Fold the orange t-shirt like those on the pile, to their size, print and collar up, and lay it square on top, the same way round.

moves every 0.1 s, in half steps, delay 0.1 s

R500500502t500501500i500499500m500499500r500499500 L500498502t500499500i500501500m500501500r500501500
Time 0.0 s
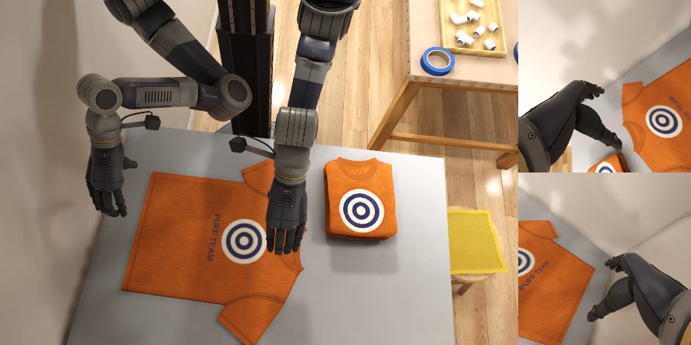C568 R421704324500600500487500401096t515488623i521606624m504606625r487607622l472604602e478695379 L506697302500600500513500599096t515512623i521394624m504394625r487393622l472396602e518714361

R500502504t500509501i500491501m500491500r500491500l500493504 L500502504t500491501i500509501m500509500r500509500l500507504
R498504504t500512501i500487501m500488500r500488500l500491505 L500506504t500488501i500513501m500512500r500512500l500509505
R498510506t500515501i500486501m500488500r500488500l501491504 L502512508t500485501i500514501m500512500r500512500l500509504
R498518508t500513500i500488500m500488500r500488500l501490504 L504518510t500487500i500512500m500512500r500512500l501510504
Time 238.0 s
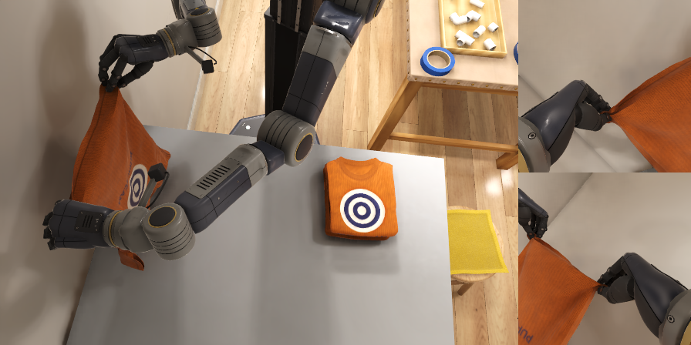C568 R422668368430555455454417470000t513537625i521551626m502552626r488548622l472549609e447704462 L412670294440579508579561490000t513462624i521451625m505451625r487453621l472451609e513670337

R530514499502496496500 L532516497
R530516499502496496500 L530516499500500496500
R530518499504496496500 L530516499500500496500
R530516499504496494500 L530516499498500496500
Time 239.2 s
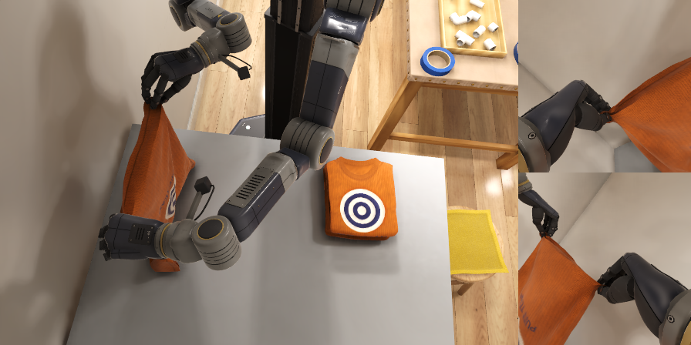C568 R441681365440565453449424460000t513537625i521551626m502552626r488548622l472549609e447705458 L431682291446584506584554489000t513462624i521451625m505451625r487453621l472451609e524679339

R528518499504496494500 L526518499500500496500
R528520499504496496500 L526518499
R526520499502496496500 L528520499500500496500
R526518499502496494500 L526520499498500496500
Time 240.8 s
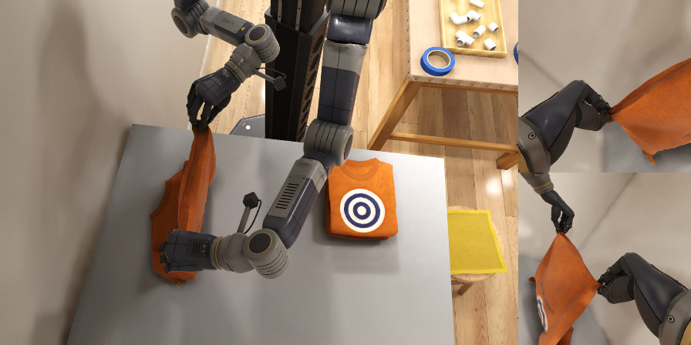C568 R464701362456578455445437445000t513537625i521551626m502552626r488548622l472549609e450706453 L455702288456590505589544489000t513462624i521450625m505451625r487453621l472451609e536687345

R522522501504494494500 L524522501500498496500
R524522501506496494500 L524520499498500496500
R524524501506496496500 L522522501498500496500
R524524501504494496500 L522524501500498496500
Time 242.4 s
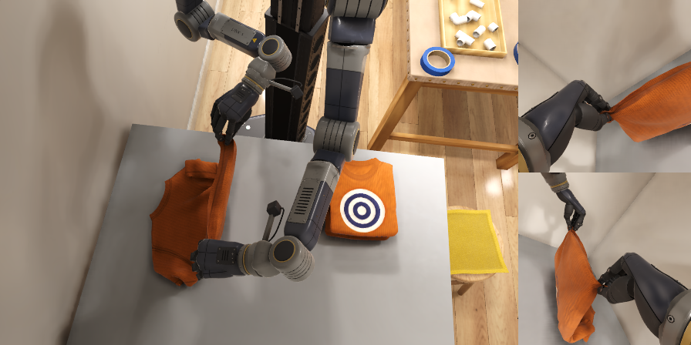C568 R477714361466585459446447435000t513537625i521551626m502552626r488547622l472549609e452706451 L467715287462593504592538492000t513462624i521450625m505451626r487453621l472451609e540690348

hold
hold
hold
L498498504
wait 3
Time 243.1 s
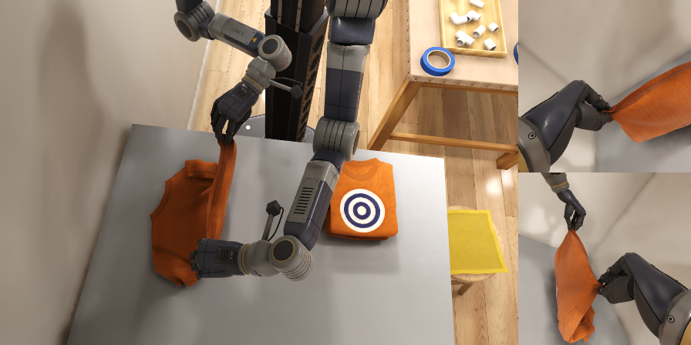C568 R477714361466585459446447435000t513537625i521551626m502552626r488547622l472549609e452706451 L467715287462593504592538491000t513462624i521450625m505451626r487453621l472451609e540690348

hold
R502500502 L502498502
R504502502500500498500 L504500502498500498500
R508506502500498498500 L508504500
R512508501502496498500 L510508500500500498500
R516512501502496498500 L514510501500500498500
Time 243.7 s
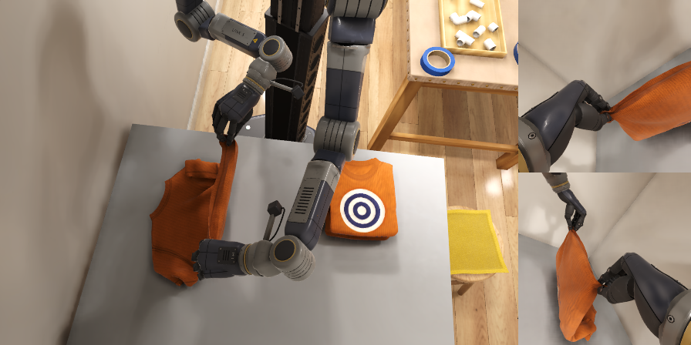C568 R478715360467585459447448433000t514537625i521551626m502552626r488547622l472549609e452706450 L468716287464593503593537491000t513462624i521450625m505451626r487453621l472451609e541690349

R520514499502496498500 L518514499
R524518499504494496500 L522518499500498496500
R526522499504494496500 L526518497
R528524497504494496500 L526520497498498496500
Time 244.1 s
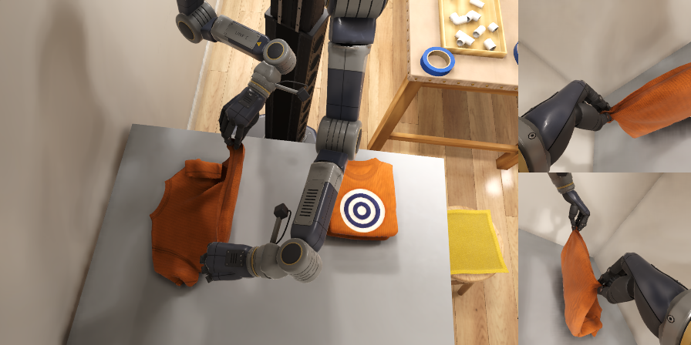C568 R484720360471587460448451430000t514537625i521551626m502552626r488547622l472549609e454706449 L473720286466594503594535492000t513462624i521450625m505451626r487453621l472451609e542691349

R530526495504492496500 L526524497498498496500
R530526497504492496500 L528526497500498496500
R530528497506492496500 L528526497500496496500
R530528497506492496500 L528526497498496494500
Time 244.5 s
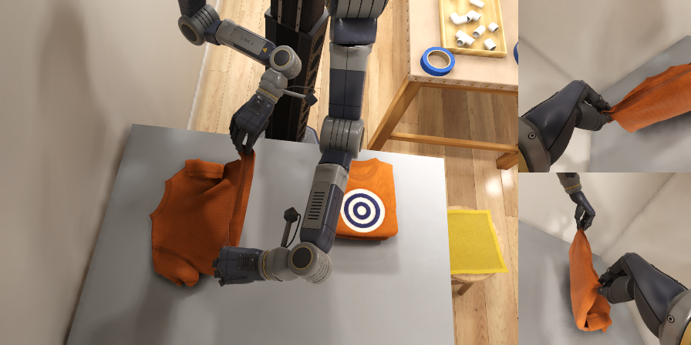C568 R491726358475589462451455425000t514537625i521551626m502552626r488547622l472549609e456706446 L480726285468595502595532494000t513462624i521450625m505451626r487453621l472451609e544692351

R530526497504492496500 L528526497498496494500
R528526497504492496500 L526526497500496496500
R528528497506492496500 L524526497500496496500
R528528495506492496500 L526526497498496496500
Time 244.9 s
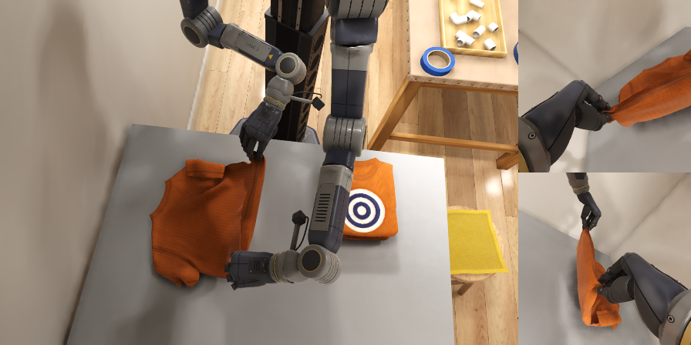C568 R497732357480591465454459421000t514537625i521551626m502552626r488547622l472549609e458705444 L486733283472596501596528497000t514462624i521450625m505451626r487453621l472451609e546693352

R528528497506492496500 L526526497498496496500
R528526497506492496500 L524526497500496494500
R526528497506492496500e516500495 L524526495500496494500
R526528495506492496500 L526528495498496496500
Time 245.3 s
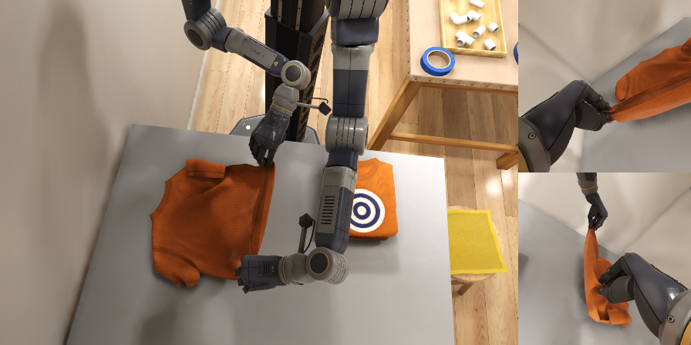C568 R504739355484593468458464417000t514537625i521552626m502552626r488547622l472549609e460705442 L492739282475597500597525500000t514462624i521450625m505451626r487453621l472451609e547693352

R528528495506492496500 L524528497498496496500
R526528497506492496500 L524528497500496496500
R526530497506492496500 L524528495500496496500
R526530495506494496500 L524528497500494496500
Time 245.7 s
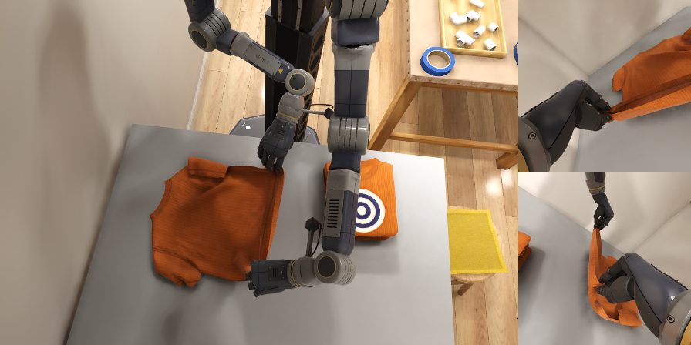C568 R510746354488595472462469412000t514537625i521552626m502552626r488547622l472549609e463705440 L498746281478598499598522503000t514462624i521450625m505451626r487453621l472451609e548693353

R526530495506494496500 L524528497500494494500
R526530497506492496500 L524530497500494494500
R524530497508492496500 L522530495498494496500
R524530495508492498500 L520530497498494496500
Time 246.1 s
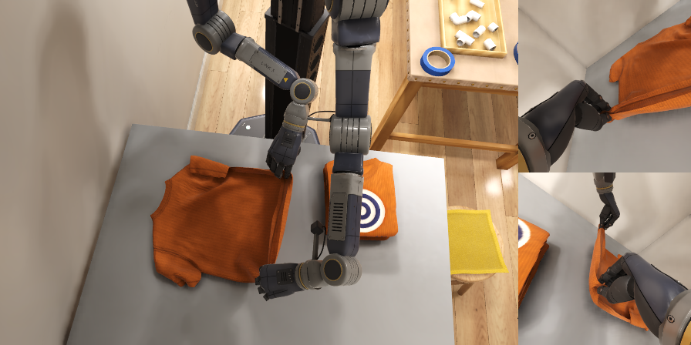C568 R516753352492597477466475409000t514537625i521552626m502552626r488547622l472549609e467704437 L503753279482598499598518508000t514462624i521450625m505451626r487453621l472451609e549693352

R524530495508492498500 L520530497500494494500
R524530495508490496500 L522530495500492494500
R520532495508490496500 L520530495500492494500
R518530497506492496500 L518530497500492494500
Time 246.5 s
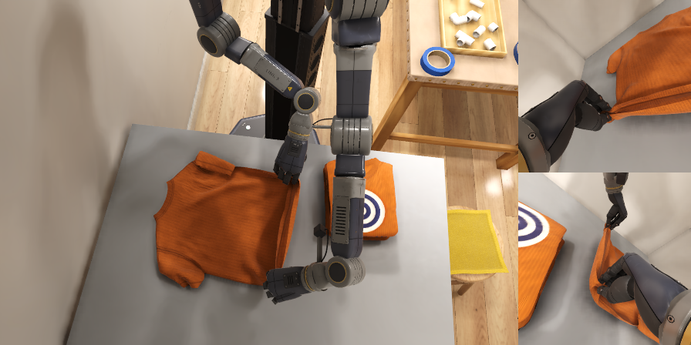C568 R522761351495598482472481406000t514537625i521552626m502552626r488547622l472549609e470702434 L508761278486599498598514513000t514462624i521450625m505451626r487453621l472451609e549692351

R516530497508492496500 L516528497500492494500t508456473
R514526497508492498500 L514524497500492494500
R512520497506494498500 L510520498498494496500
R508516498504494498500 L508516500498494496500
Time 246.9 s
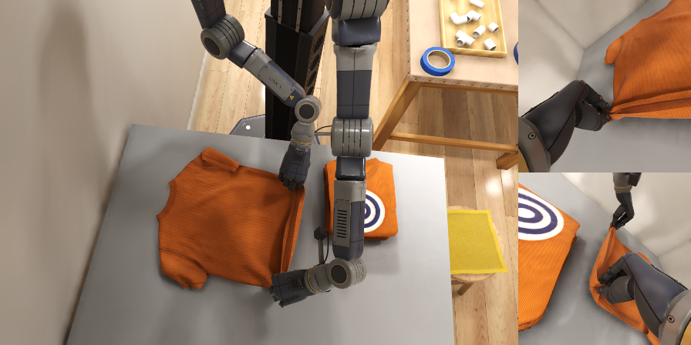C568 R525767349497599487477487404000t514537625i521552626m503552626r488547622l472549609e473701431 L512767277490599498598510519000t514462624i521450625m505451626r487453621l472451609e549692350

R506514498504494498500 L506512500500496496500
R504510500 L502508500500498498500
R502504500502498500500 L500502500500498498500
L500500502
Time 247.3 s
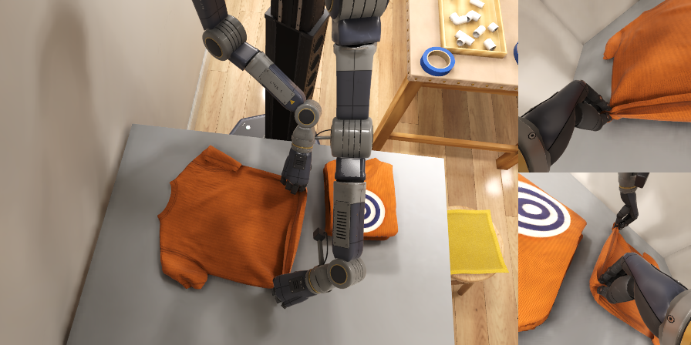C568 R526769349498599490480489403000t514537625i521552626m503552626r488547622l472549609e474700429 L513769276492600498597508521000t514462624i521450625m505451626r487453621l472451609e549691350

hold
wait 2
Rt507541477i497475488m502489494r499502501l499502500
R500500504t503521490i499496497m502502497r499512501l498510501
Rt501494499i500513501m501514500r499522501l499522501
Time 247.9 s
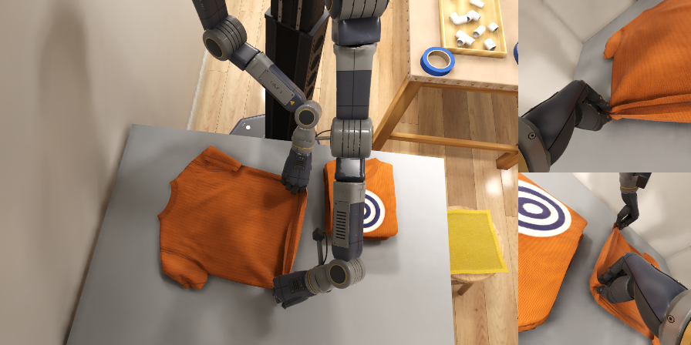C568 R526769349498599490480490403000t514537625i521552626m502551626r487548622l472550609e474700429 L513769276492600498597508521000t514462624i521450626m505451626r487453621l472451609e549691350

Rt501483500i500519500m501515500r500524501l500522500
Rt500477501i500521498m501518500r501514499l502514499
Rt500485501i500511498m501511500r501507499l502508499
Rt500495500i500503499m500506500
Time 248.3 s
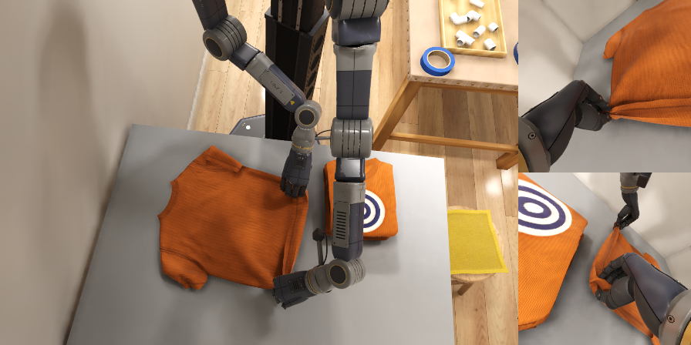C568 R526770349498599490480490403035t515522624i521574626m504571625r487572622l472573610e474700429 L513769276492600498597508521000t514462624i521450626m505451626r487453621l472451609e549691350

Ri500498500m500501500
Rt500501500
R498502502t500501500
hold
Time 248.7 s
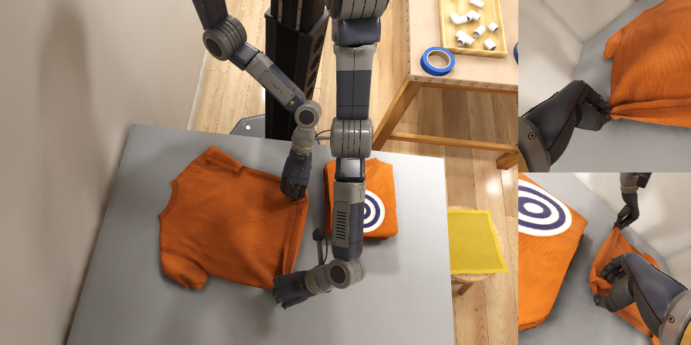C568 R526770349498599490480490403038t515520624i521573625m504573625r488574622l473576609e474700429 L513769276492600498597508521000t514462624i521450626m505451626r487453621l472451609e549691350

R498502502
R500504502
R500504502
R498502502
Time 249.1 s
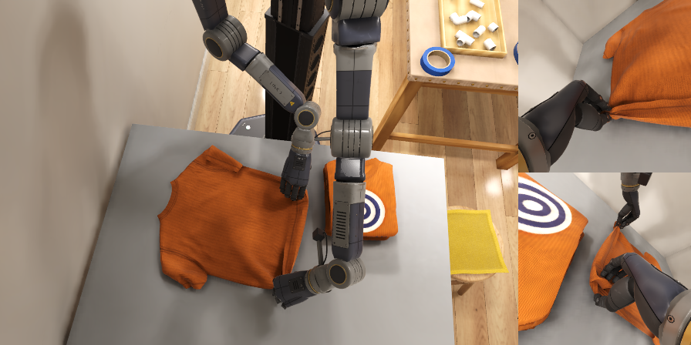C568 R526771349498599490480490403038t515520624i521573625m504573625r488574622l473576609e474700429 L513769276492600498597508521000t514462624i521450626m505451626r487453621l472451609e549691350

R498502504
R498502504
R498502502
hold
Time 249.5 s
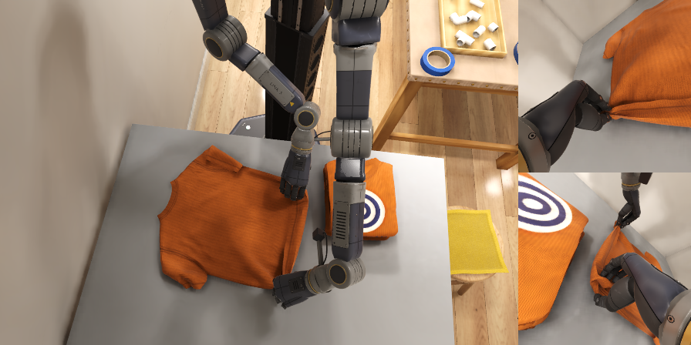C568 R526772349498599490480490403038t515520624i521573625m504573625r488574622l473576609e474700429 L513769276492600498597508521000t514462624i521450626m505451626r487453621l472451609e549691350

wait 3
R502500504
R504500502
R506500500
R508500500
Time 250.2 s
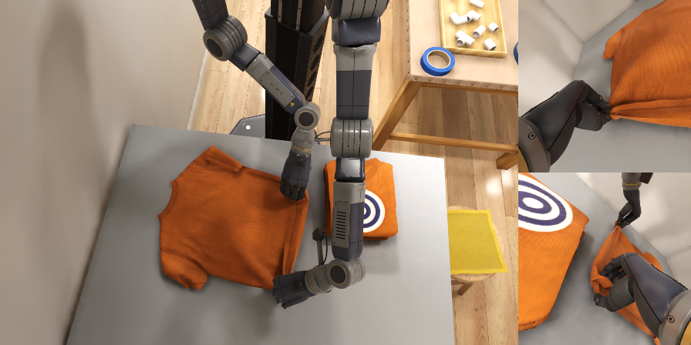C568 R526772349498599490480490403038t515520624i521573625m504573625r488574622l473576609e475700428 L513769276492600498597508521000t514462624i521450626m505451626r487453621l472451609e549691350

R512500501
R514498501
R518500501
R522498499
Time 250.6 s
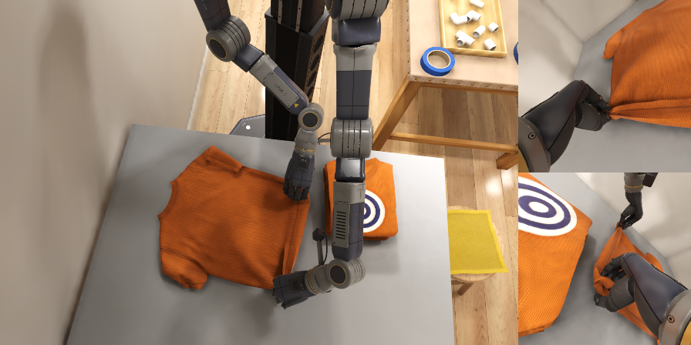C568 R529772348498599490480490403038t515520624i521573625m504573625r488574622l473576609e478698426 L513769276492600498597508521000t514462624i521450626m505451626r487453621l472451609e549691350

R526496497
R526496497
R516490497
R506484498
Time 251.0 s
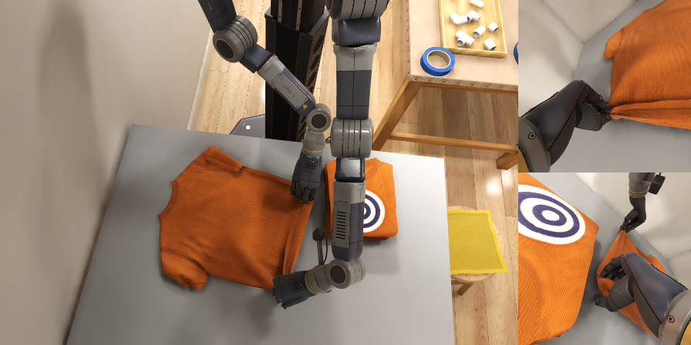C568 R535771347498599490480490403038t515520624i521573625m504573625r488574622l473576609e482695424 L513769276492600498597508521000t514462624i521450626m505451626r487453621l472451609e549691350

R498476500
R496468500
R496468498
R496472498
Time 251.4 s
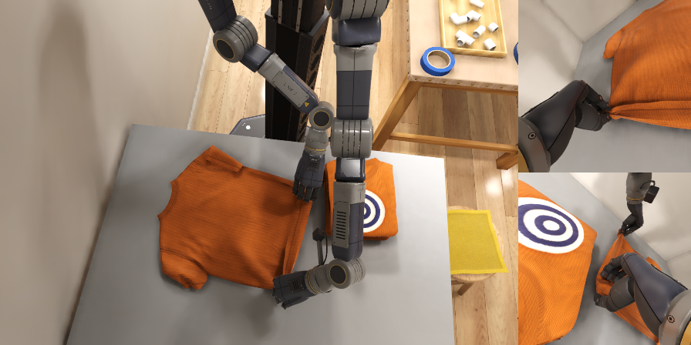C568 R535766346498599490480490403038t515520624i521573625m504573625r488574622l473576609e480696425 L513769276492600498597508521000t514462624i521450626m505451626r487453621l472451609e549691350

R494474496
R490474496
R488476495
R486478495
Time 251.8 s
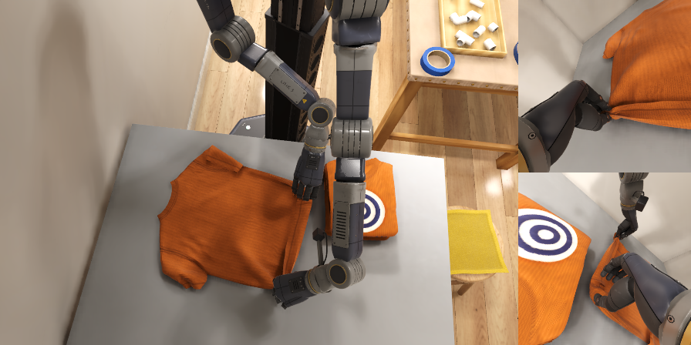C568 R533760345498599490480490403038t515520624i521573625m504573625r488574622l473576609e479697426 L513769276492600498597508521000t514462624i521450626m505451626r487453621l472451609e549691350

R484478493
R484480493
R486484495
R488486497
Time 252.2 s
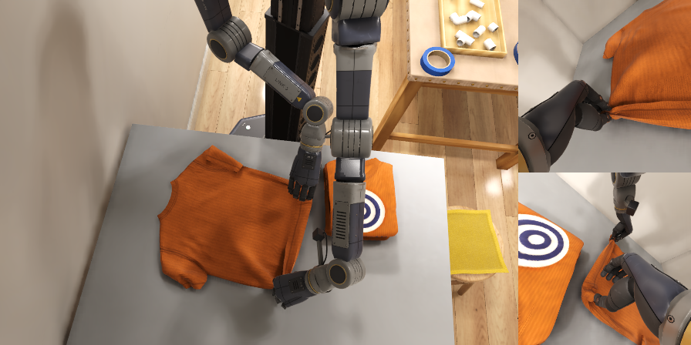C568 R530756343498599490480490403038t515520624i521573625m504573625r488574622l473576609e476698426 L513769276492600498597508521000t514462624i521450626m505451626r487453621l472451609e549691350

R490488498
R492490498
R494494500
R496496500
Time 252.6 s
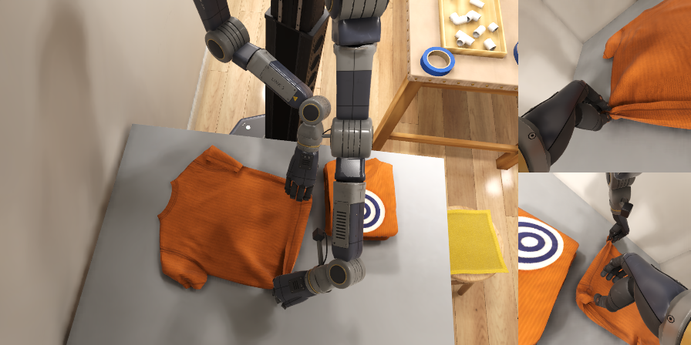C568 R528754342498599490480490403038t515520624i521573625m504573625r488574622l473576609e476699426 L513769276492600498597508521000t514462624i521450626m505451626r487453621l472451609e549691350

hold
hold
hold
hold
Re502506504 L500496504e508504500
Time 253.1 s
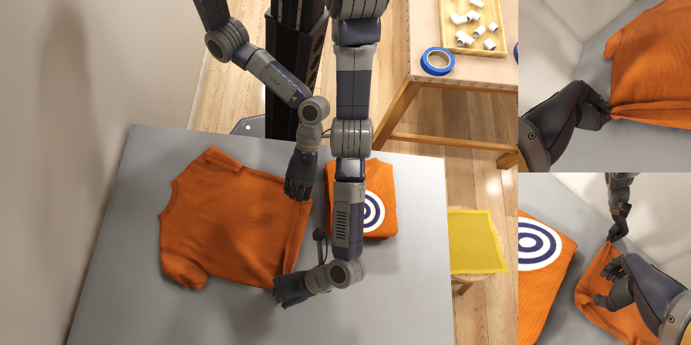C568 R528754342498599490480490403038t515520624i521573625m504573625r488574622l473576609e475699426 L513769276492600498597508521000t514462624i521450626m505451626r487453621l472451609e549691350

Re504514504 Le510514504
R500498504e500522504 Le508524506
Re498526502 L500496502e506530508
Re500530500 Le506534508
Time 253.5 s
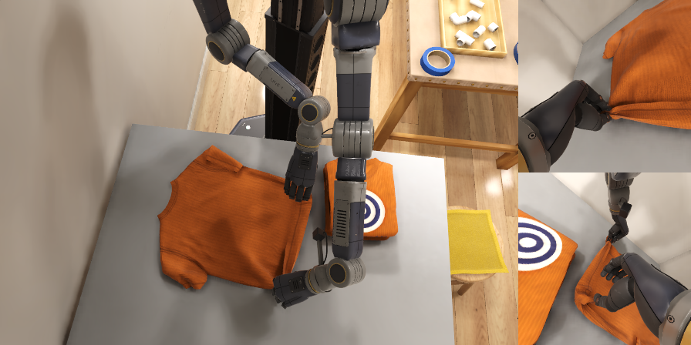C568 R528754342498599490480490403038t515520624i521573625m504573625r488574622l473576609e476703427 L513769276492600498597508521000t514462624i521450626m505451626r487453621l472451609e551696352

R498496502e500534500 Le506538508
Re500536498 Le506542508
Re502538498 Le506542506
Re504538496 Le506542504
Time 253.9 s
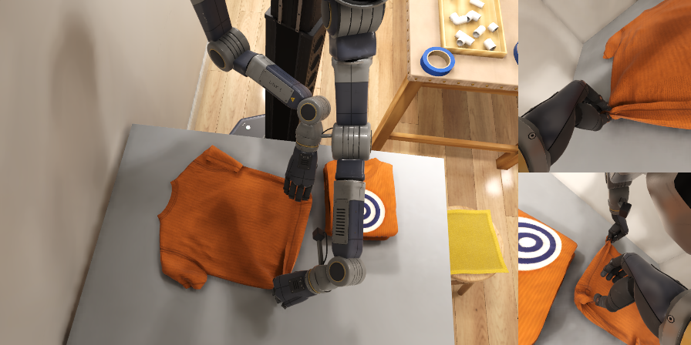C568 R528753342498599490480490403038t515520624i521573625m504573625r488574622l473576609e476711427 L513769276492600498597508521000t514462624i521450626m505451626r487453621l472451609e552706354

Re504538496 Le506542504
R500498502e504536496 Le504540502
Re504534494 Le504536500
Re504530494 Le504532498
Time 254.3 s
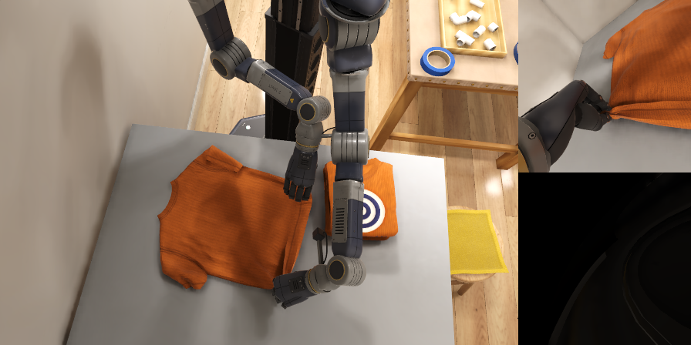C568 R528753342498599490480490403038t515520624i521573625m504573625r488574622l473576609e477719426 L513769276492600498597508521000t514462624i521450626m505451626r487453621l472451609e553715355

R500500502e504526496 Le502528498
Re504522496 L500500502e502522498
Re504516498 Le502516498
hold
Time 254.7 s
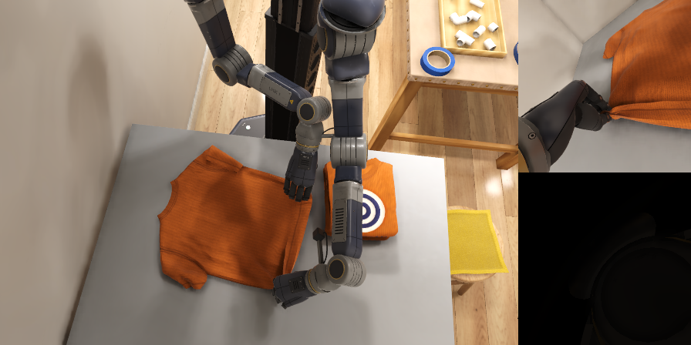C568 R528754342498599490480490403038t515520624i521573625m504573625r488574622l473576609e478724426 L513769276492600498597508521000t514462624i521450626m505451626r487453621l472451609e554721355

hold
hold
hold
hold
R496500504 L500500502500502504500
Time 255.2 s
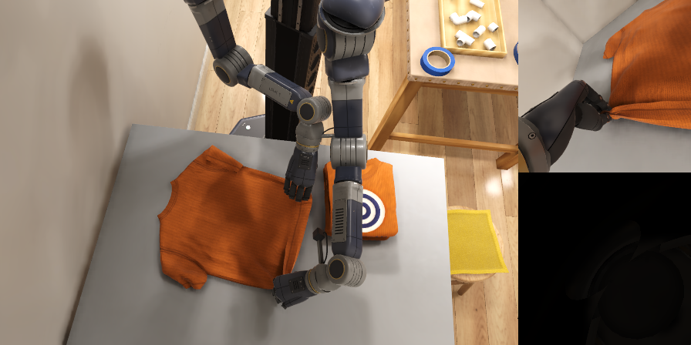C568 R528753342498599490480490403038t515520624i521573625m504573625r488574622l473576609e478724426 L513769276492600498597508521000t514462624i521450626m505451626r487453621l472451609e554721355

R492498504 L502500502500502506500
R484494503498504500500 L504498502498504510500
R474494505498506500500 L506498502497506516500
R466492504498506500500 L506498500497506518500
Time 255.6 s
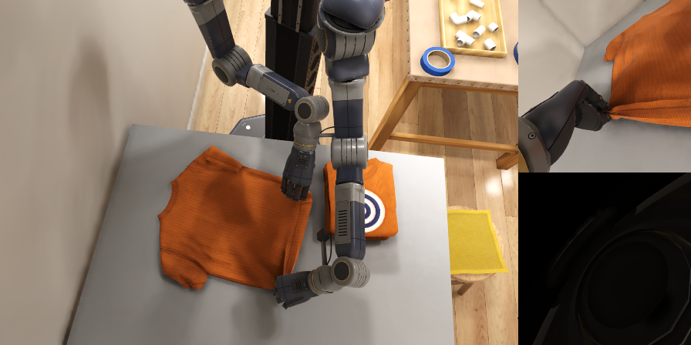C568 R524753342498599489478489403038t515520624i521573625m504573625r488574622l473576609e476725427 L514769276484599498597516518000t514462624i521450625m505451626r487453621l472451609e554721354

R460488504498506500500 L508500500497508520500
R450486506498508500500 L510500500497508524500
R444486506498508500500 L508500500497508524500
R448488506498506502500 L508500500497510522500
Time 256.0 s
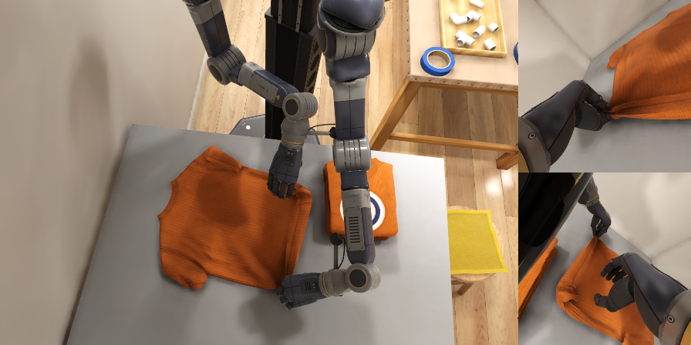C568 R514750343497599488472488405038t515520624i521573625m504573625r488574622l473576609e471728430 L515770276467594497594533512000t514462624i521450625m505451626r487453621l472451609e555718352

R456488506498506502500 L508500500497510522500
R466490504498506500500 L508500500497508520500
R472492505498506500500 L506498500497506516500
R482494503 L502498502497504512500
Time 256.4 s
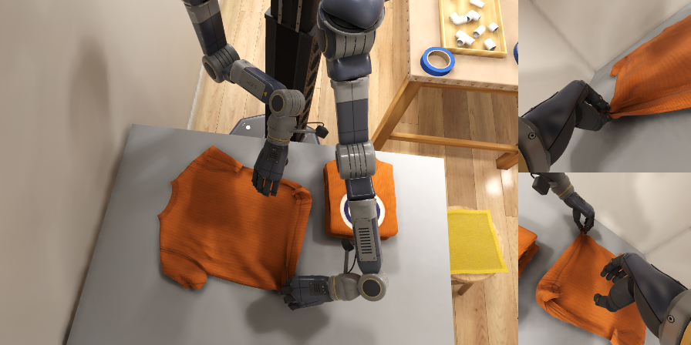C568 R506748343496599487468486406038t515520624i521573625m504573625r488574622l473576609e468729432 L516770275453588498588547505000t514462624i521450625m505451626r487453621l472451609e556713345

R490496504500502502500 L500498504500502508500
R494498504 L500498504
hold
hold
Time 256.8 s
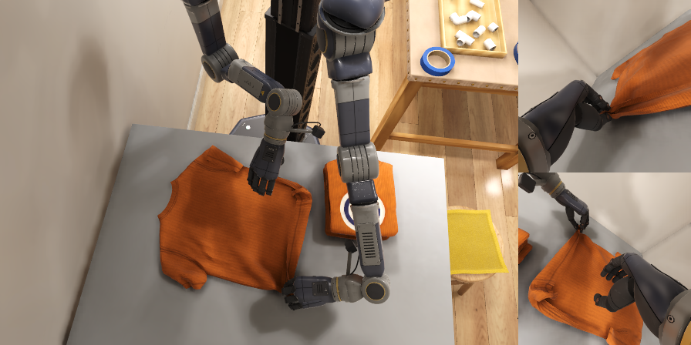C568 R504747344495599487468486406038t515520624i521573625m504573625r488574622l473576609e468729432 L516770275450586498586550504000t514462624i521450625m505451626r487453621l472451609e556712344

hold
R494500504500502500500t500491500i500509500m500509500r500509500l500509500 L502496502t507460478i497522489m500510494r500497501l500498500
R486500503t500483500i500517500m500517500r500515500l500514500 Lt504482491i499502498m499495498r500491501l498490501
R474498505500504500500t500476500i500524500m500523500r500523500l500518497 L504494502t502509500i500483501m500477502r498474502l499479501
R462498508500504498500t500475499i500520500m500524500r500524499l500516494 Lt502521500i499478500m501474502r499475500l500478500
R446500510500506500500r500517499l500512495 L502494502t502527502i499479499m502481500r501483499
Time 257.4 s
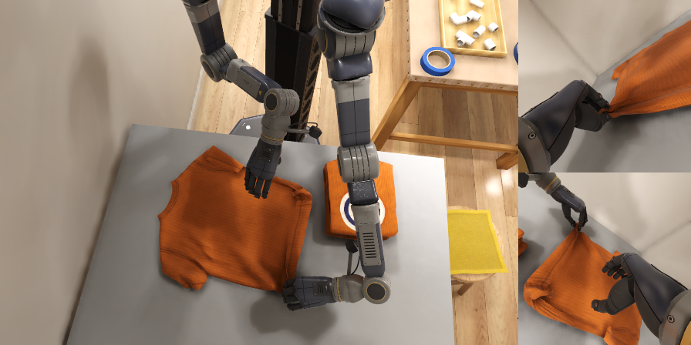C568 R500747344495599487465486407079t515500625i521595626m504594626r487594622l472593608e466730434 L517769275450586498586550504007t515462623i521442626m503437626r486436623l470436611e556712343

R431500511498508500500i500508499l500508496 L502494502t500516501i500487499m501492498r501493498l501492499
R425498513498508500500r500503500l499507496 L504494502t500505501i500495500l501495499
R423498513500508500500m500501500 L504494504t500499500r500499500
R423500511500508500500 L504494504
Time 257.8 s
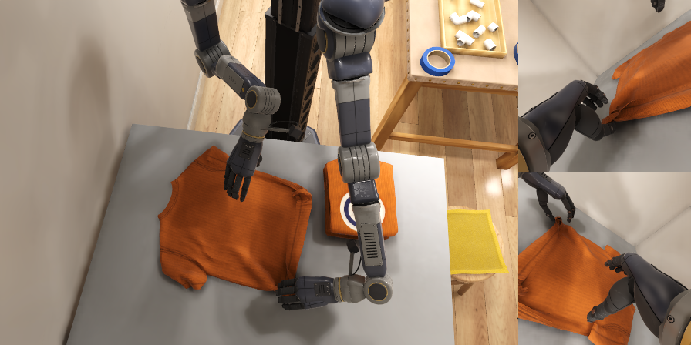C568 R485747346495599487460486409096t515488623i521605625m504606625r487607621l472602603e460732441 L517768275450586498586550504043t515483625i521424625m504425625r487425621l472424609e557712344

R429500511500506500500 L502494504
R442498509500506500500 L502494502
R456498508500506500500 L502494502
R470500507 L504494502
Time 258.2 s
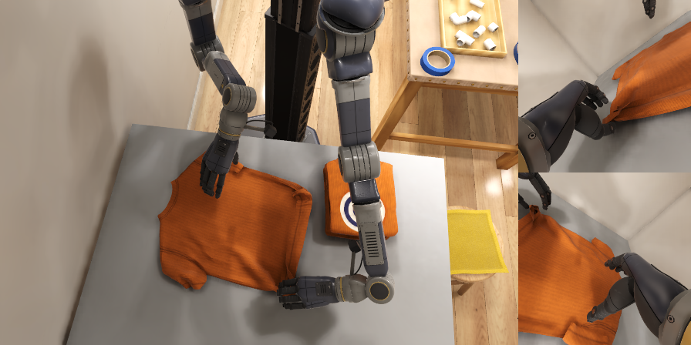C568 R470747348495599487456486411096t515488623i521604625m504606625r487607622l473602604e457733445 L518768275450586498586550504042t515481624i521425626m504424625r487425622l472423609e557712344

R482500505500502502500
L502496502
hold
hold
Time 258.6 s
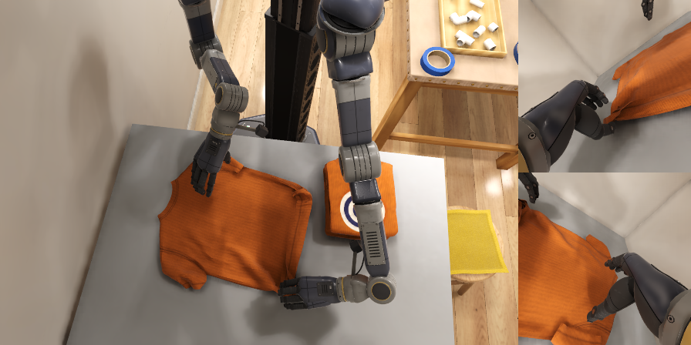C568 R467748348494599487455486412096t515488623i521604625m504606625r487607622l473602604e456733446 L519767275450586498586550504042t515481624i521425626m504424625r487425622l472423609e557711344

hold
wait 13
R496498502 L500494504
R494498504 L502490504500496498500
R490500506500502498500 L504484504500494496500
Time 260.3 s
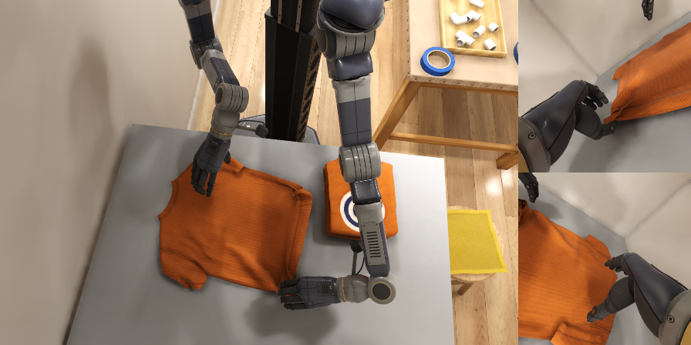C568 R467747348494599487455486412096t515488623i521604625m504606625r487607622l473602604e456733446 L519766275450587498586550505042t515481624i521425626m504424625r487425622l472423609e557713345

R486500505 L506478504502492494500
R482498505500504500500 L506470504502488494500
R478500505502504500500 L506464506502486492500
R472500507502504498500 L504464508504484490500
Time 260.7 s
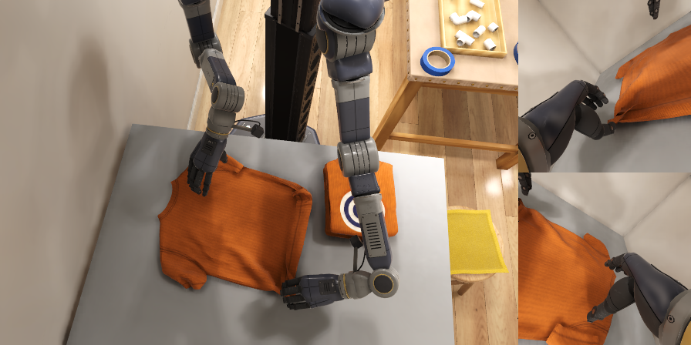C568 R463748349494599488452487413096t515488623i521604625m504606625r487607622l473602604e456733447 L520761275454589495588546512042t515481624i521425626m504424625r487425622l472423609e558718352

R466500508502504498500 L500468508504482490500
R464500508502506500500 L496474510504480490500
R462500506502506500500 L489476514507480488500
R462500508502506498500 L483478515507480488500
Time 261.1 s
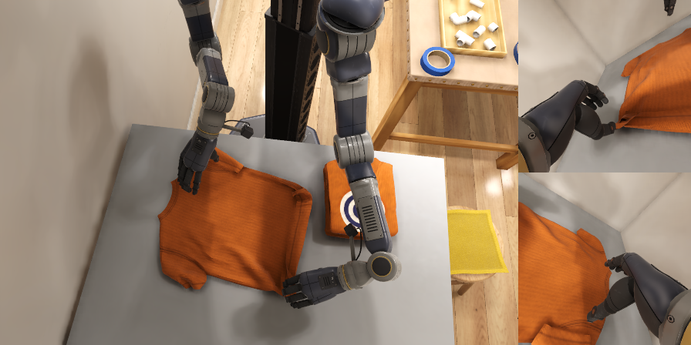C568 R456748350494599490449489415096t515488623i521604625m504606625r487607622l473602604e455733448 L520755277463592493589538527042t515481624i521425626m504424625r487425622l472423609e556723360

R464500508500506498500 L477480515505478488500
R462500508502506498500 L469482517505476488500
R462500508502506500500 L463482520507478488500
R464498508502506500500 L457484522507478486500e489516526
